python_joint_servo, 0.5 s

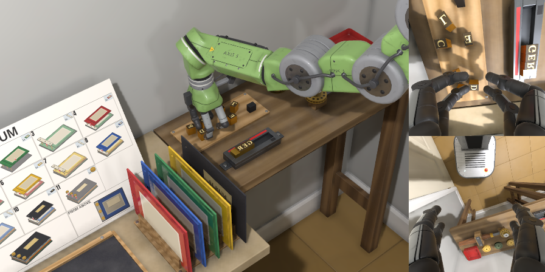R joints -42 -47 93 69 115 154 66, 318 13 241, 0 0 -100, 0 100 0, 126, tips 18 -74 147, 18 74 147, -18 74 147, -18 -74 147. L joints 34 24 31 26 35 -99 7, 519 469 43, 1 -7 -100, -98 -18 0, 26, tips 18 21 130, 18 -21 130, -18 -22 147, -18 21 147. Torso joints 815. Base. Camera -685 804 1210, 70 -19 -69, -30 -95 -5
right.servo_j([-0.726, -0.814, 1.624, 1.199, 2.000, 2.691, 1.156])
right.gripper.move(0.126)
right.move_thumb(0.018, -0.074, 0.147)
right.move_index(0.018, 0.074, 0.147)
right.move_middle(-0.018, 0.074, 0.147)
right.move_ring(-0.018, -0.074, 0.147)
left.servo_j([0.588, 0.417, 0.535, 0.462, 0.603, -1.735, 0.114])
left.gripper.move(0.026)
left.move_thumb(0.018, 0.021, 0.130)
left.move_index(0.018, -0.021, 0.130)
left.move_middle(-0.018, -0.022, 0.147)
left.move_ring(-0.018, 0.021, 0.147)
torso.move(0.815)
base.move(0.000, 0.000, 0.000)

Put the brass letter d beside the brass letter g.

right.servo_j([-0.726, -0.813, 1.624, 1.197, 2.000, 2.691, 1.156])
left.servo_j([0.596, 0.350, 0.588, 0.495, 0.615, -1.763, 0.121])
left.move_index(0.018, -0.021, 0.131)
left.move_middle(-0.018, -0.020, 0.145)
